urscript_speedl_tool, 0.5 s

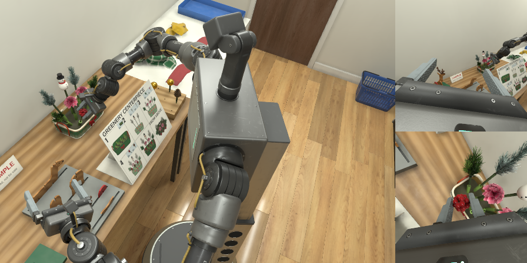R -382 1116 1102, -59 81 -2, -64 -45 62, 36. L -276 782 477, -61 7 79, 76 30 57, 110. Base. Camera 1295, 10 72 68, 99 -14 0

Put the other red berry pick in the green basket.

speedl(in_tool([-0.009, -0.002, 0.021, 0.00, 0.00, 0.00]), a=5) # right
rq_move(182) # right
speedl(in_tool([0.000, 0.000, 0.000, 0.00, 0.00, 0.00]), a=5) # left
rq_move(0) # left
set_base([0.000, 0.000, 0.000])
